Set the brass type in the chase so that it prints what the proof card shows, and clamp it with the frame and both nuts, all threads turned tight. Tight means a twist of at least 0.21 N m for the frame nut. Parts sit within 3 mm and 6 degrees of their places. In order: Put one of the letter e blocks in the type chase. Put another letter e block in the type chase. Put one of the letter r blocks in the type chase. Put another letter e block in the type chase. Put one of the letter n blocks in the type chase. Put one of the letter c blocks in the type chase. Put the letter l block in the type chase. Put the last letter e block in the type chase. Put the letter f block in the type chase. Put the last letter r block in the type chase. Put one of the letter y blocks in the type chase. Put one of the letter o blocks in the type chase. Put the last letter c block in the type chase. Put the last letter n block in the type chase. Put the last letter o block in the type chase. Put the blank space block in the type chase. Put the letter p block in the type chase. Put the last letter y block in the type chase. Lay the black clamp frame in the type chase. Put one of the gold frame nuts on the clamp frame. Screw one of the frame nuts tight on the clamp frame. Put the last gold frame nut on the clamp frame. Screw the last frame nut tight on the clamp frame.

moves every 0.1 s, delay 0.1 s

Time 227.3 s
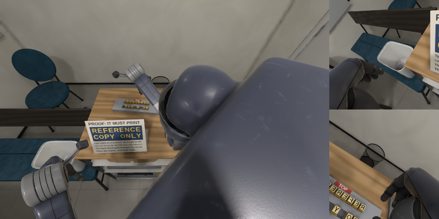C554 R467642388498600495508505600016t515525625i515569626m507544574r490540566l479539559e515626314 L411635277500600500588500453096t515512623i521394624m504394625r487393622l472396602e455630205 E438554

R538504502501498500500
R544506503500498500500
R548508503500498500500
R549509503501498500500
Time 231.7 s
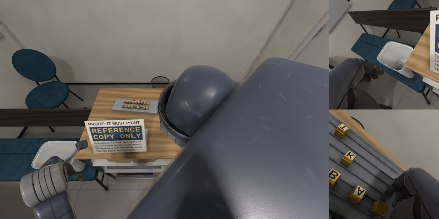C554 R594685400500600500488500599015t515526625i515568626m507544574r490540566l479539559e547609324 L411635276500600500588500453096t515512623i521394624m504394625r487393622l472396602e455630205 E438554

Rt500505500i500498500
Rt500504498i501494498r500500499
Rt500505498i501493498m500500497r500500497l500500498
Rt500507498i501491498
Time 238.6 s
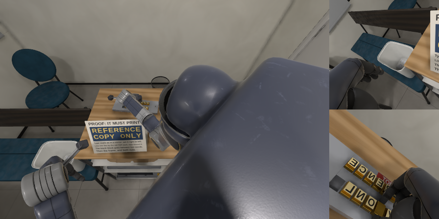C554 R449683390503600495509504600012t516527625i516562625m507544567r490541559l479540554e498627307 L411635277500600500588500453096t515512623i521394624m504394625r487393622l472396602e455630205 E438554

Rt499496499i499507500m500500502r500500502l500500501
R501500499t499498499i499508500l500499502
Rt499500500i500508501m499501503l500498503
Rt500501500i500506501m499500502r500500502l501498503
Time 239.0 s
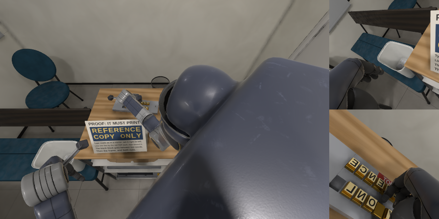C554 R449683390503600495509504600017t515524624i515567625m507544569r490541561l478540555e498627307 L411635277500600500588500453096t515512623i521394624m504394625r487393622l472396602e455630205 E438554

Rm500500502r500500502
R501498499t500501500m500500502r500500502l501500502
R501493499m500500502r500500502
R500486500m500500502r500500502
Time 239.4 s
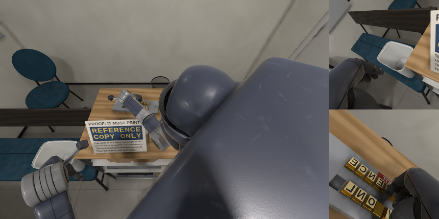C554 R449682390503600495509504600018t515525625i515571626m506544572r490541564l479538559e499627307 L411635277500600500588500453096t515512623i521394624m504394625r487393622l472396602e455630205 E438554

R500480500m500500502l500501501
R503480499500502500500i500498500r500499501
R507486498500506501500i500497500m500499501r500499501
R511492498500511501500i500496500
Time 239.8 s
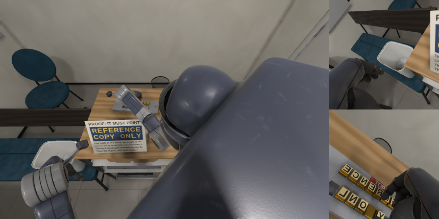C554 R450675390503600495511504599018t515525625i515571626m506544574r490541565l479539559e499627307 L411635277500600500588500453096t515512623i521394624m504394625r487393622l472396602e455630205 E438554

R517494498501515501500
R521494498501520502500
R525496498501524502500
R526496497502526502500
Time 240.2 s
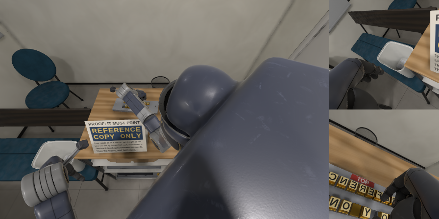C554 R459673389498600496541504591016t515525625i515568626m506543574r490540566l479539560e499627305 L411635277500600500588500453096t515512623i521394624m504394625r487393622l472396602e455630205 E438554

R527497496502528502500
R527498495502529502500
R526498494502528501500
R526498493502528501500
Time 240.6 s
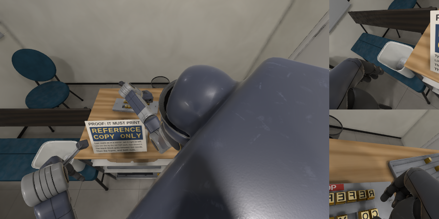C554 R469672388494600501572504569016t515525625i515568626m506543574r490540566l479539560e499628305 L411635277500600500588500453096t515512623i521394624m504394625r487393622l472396602e455630205 E438554

R525498492503529501500
R525499491503529500500
R525500490503528500500
R524500489503528500500
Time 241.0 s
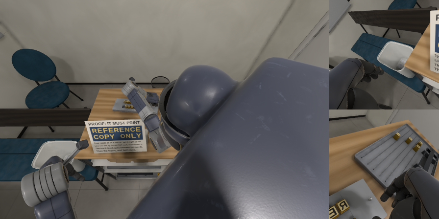C554 R480672385495600507595502532016t515525625i515568626m506543574r490540566l479539560e497627305 L411635277500600500588500453096t515512623i521394624m504394625r487393622l472396602e455630205 E438554

R523500488502529499500
R523501487502529499500
R522501486503528499500
R522502485503528499500
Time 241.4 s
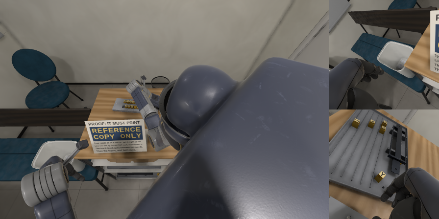C554 R492673380501599513598501483016t515525625i515568626m506543574r490540566l479539560e496627306 L411635277500600500588500453096t515512623i521394624m504394625r487393622l472396602e455630205 E438554

R521502484503528499500
R520503484502528498500
R519503485502527498500
R517504487502525498500
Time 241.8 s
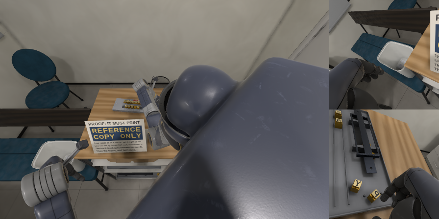C554 R500674374509598515585501447016t515525625i515568626m506543574r490540566l479539560e495626307 L411635277500600500588500453096t515512623i521394624m504394625r487393622l472396602e455630205 E438554

R514504489501522498500
R510504491500517499500
R506504494501513499500e501498506
R503503497501508499500e502499505
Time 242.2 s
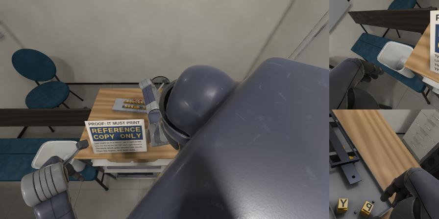C554 R506676370515598513565500424016t515525625i515568626m506543574r490540566l479539560e495625308 L411635277500600500588500453096t515512623i521394624m504394625r487393622l472396602e455630205 E438554

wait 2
R500499498500500500500
hold
R503502501
R509508505
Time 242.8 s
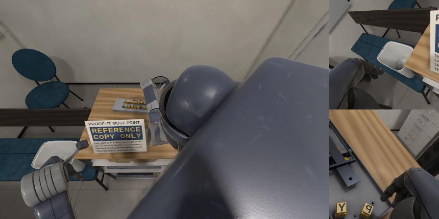C554 R506677369517598513561500421016t515525625i515568626m506543574r490540566l479539560e495625309 L411635277500600500588500453096t515512623i521394624m504394625r487393622l472396602e455630205 E438554

R510512507
R507513505
R504511501
R501509499
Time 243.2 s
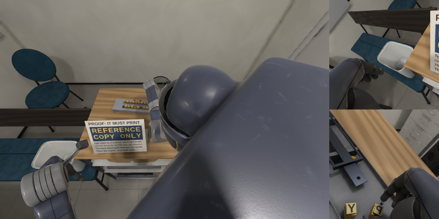C554 R509682372517598512561500421016t515525625i515568626m506543574r490540566l479539560e496624312 L411635277500600500588500453096t515512623i521394624m504394625r487393622l472396602e455630205 E438554

R500506498
R500502499
hold
hold
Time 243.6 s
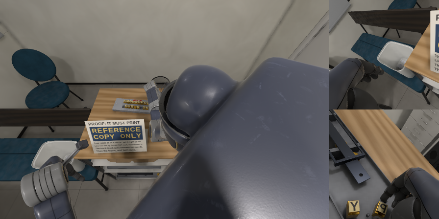C554 R510685372517598513561500421016t515525625i515568626m506543574r490540566l479539560e496624312 L411635277500600500588500453096t515512623i521394624m504394625r487393622l472396602e455630205 E438554

Rt500506500i500494500
hold
Rt500506500i500494500
Rt500501499i500497499
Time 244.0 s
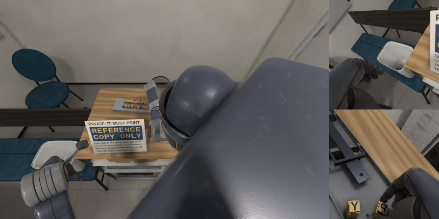C554 R509685372517598513561500421009t515529625i515564626m506543574r490540566l479539560e496624312 L411635277500600500588500453096t515512623i521394624m504394625r487393622l472396602e455630205 E438554

Rt500505498i501493498m500500499r500500499l500500499
Ri501494498m500500497r500500497l500500497
Rt501507499i501494499
Rm500500497r500500497
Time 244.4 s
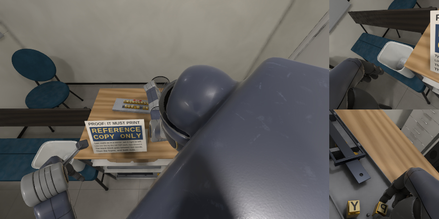C554 R509685372517598513561500421009t515529624i515563625m506543572r490540564l479539558e496624312 L411635277500600500588500453096t515512623i521394624m504394625r487393622l472396602e455630205 E438554

Rt500506499m500500497r500500497l501501498
Rm500500497r500501498
hold
R501497498
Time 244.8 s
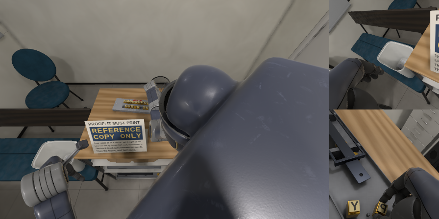C554 R509685372517598513561500421008t515530625i516563626m507543569r490541561l479540555e496624312 L411635277500600500588500453096t515512623i521394624m504394625r487393622l472396602e455630205 E438554

R501492498
R500486499
R500481499
R499480500500498500500
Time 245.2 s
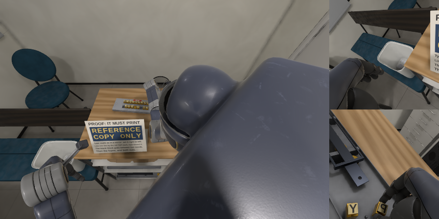C554 R509681372517598513561500421008t515530625i516563626m507543568r490541561l479540555e496624312 L411635277500600500588500453096t515512623i521394624m504394625r487393622l472396602e455630205 E438554

R496486502501493500500
R493491505502488500500
R489492507502483500500
R486493510503478500500
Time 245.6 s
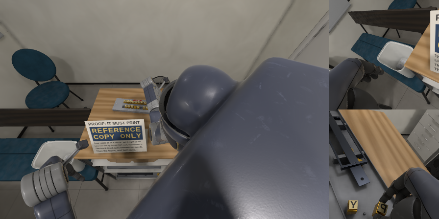C554 R506675375514598517574501433008t515530625i516563626m507543568r490541561l479540555e496625309 L411635277500600500588500453096t515512623i521394624m504394625r487393622l472396602e455630205 E438554

R484494511504474500500
R482494512504472501500
R481495511504470502500
R481496511504469502500t502506498m500501499r500501499l500500499
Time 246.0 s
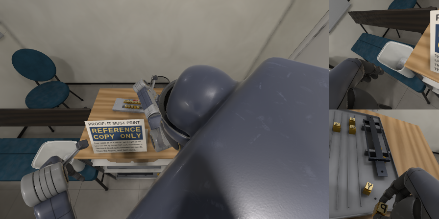C554 R499673380505597525593505464008t515530625i516563626m507543568r490541561l479540555e498627305 L411635277500600500588500453096t515512623i521394624m504394625r487393622l472396602e455630205 E438554

R480496510504469502500
R480497510503469503500
R479497509503469503500
R479497507503469504500
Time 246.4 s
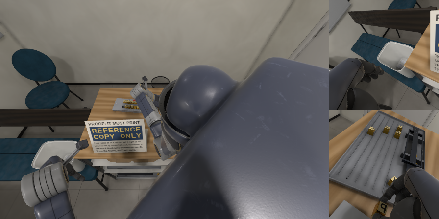C554 R489672386488595528599509512009t516530624i516563626m507544567r490542560l479540554e502630298 L411635277500600500588500453096t515512623i521394624m504394625r487393622l472396602e455630205 E438554

R479498505502469504500
R478499505502469504500
R477499504502469504500
R478499503501469505500
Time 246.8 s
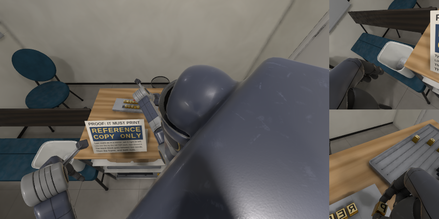C554 R477672389469593519578514562009t516530624i516563626m507544567r490542560l479540554e507632292 L411635277500600500588500453096t515512623i521394624m504394625r487393622l472396602e455630205 E438554

R478501502500469505500
R478501502500469504500
R478502501500470504500t500505499
R481502501500473504500
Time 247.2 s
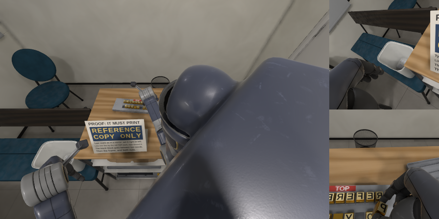C554 R466673389458591501540518590009t516530624i516563626m507544567r490542560l479540554e508632292 L411635277500600500588500453096t515512623i521394624m504394625r487393622l472396602e455630205 E438554

R484503500499477504500
R489504500499481503500
R494504500499486502500
R497502499499491501500
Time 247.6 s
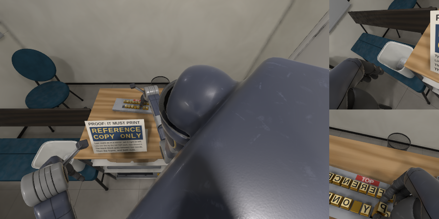C554 R461675389456589488513520597009t516530624i516563626m507544567r490542560l479540554e507631295 L411635277500600500588500453096t515512623i521394624m504394625r487393622l472396602e455630205 E438554

hold
hold
hold
R499505498500500499500
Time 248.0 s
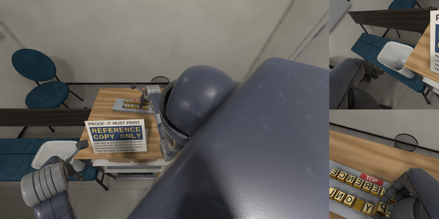C554 R460675389456589485508521598009t516530624i516563626m507544567r490542560l479540554e507631297 L411635277500600500588500453096t515512623i521394624m504394625r487393622l472396602e455630205 E438554

R499511498500500498500
R499511499
R500508499
R501506499
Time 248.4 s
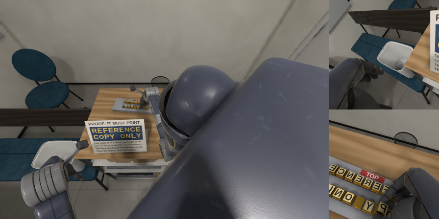C554 R460680389458589484508521597009t516530624i516563626m507544567r490542560l479540554e507631297 L411635277500600500588500453096t515512623i521394624m504394625r487393622l472396602e455630205 E438554

R501503499
R503501501
R504500502502501499500
R501500499506501493500
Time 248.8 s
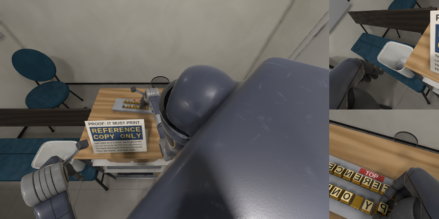C554 R461681389458590485508520598009t516529624i516563626m507544567r490542560l479540554e507631297 L411635277500600500588500453096t515512623i521394624m504394625r487393622l472396602e455630205 E438554

R497500495509500487500
R495501495509499485500
R494502496506499486500
R496503497503500491500
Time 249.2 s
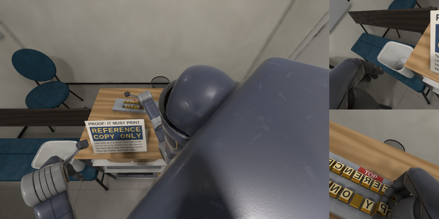C554 R460682389475597496511507599009t516529624i516562626m507544567r490542560l479540554e507631295 L411635277500600500588500453096t515512623i521394624m504394625r487393622l472396602e455630205 E438554

R498502498
hold
R500500498
hold
hold
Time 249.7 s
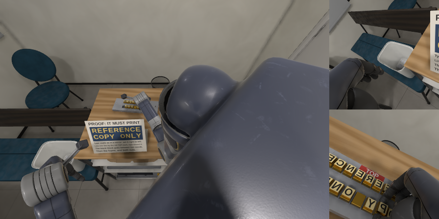C554 R459683389481598497511505599009t516529624i516563626m507544567r490542560l479540554e506631295 L411635277500600500588500453096t515512623i521394624m504394625r487393622l472396602e455630205 E438554

Rt500503499i500497499
Rt500499500i500499500
Rt500498500i500501500
Rt500497500i500503500
Rt500497500i500505500
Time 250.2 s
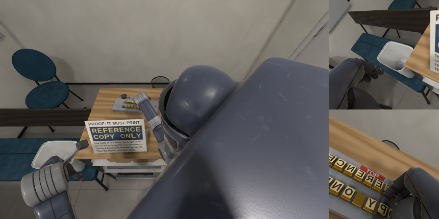C554 R459683389481598497511505599011t515528624i515563626m507544567r490542560l479540554e506631295 L411635277500600500588500453096t515512623i521394624m504394625r487393622l472396602e455630205 E438554

Ri500505500
Rt500499500i499505500
Ri499505500
R500497499
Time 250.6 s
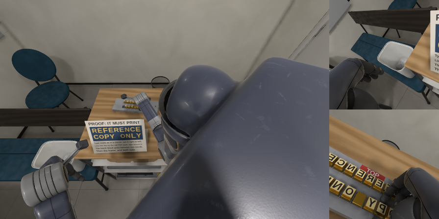C554 R459683389481598497511505599015t515525624i516566625m507544567r490542560l479540554e506631295 L411635277500600500588500453096t515512623i521394624m504394625r487393622l472396602e455630205 E438554

R501492499i500504501
R501486499m500500502r500499502l500500501
R501480499i500499500m500499503r500500502l500499502
R503480499500502500500m500499504r500500502l500498503
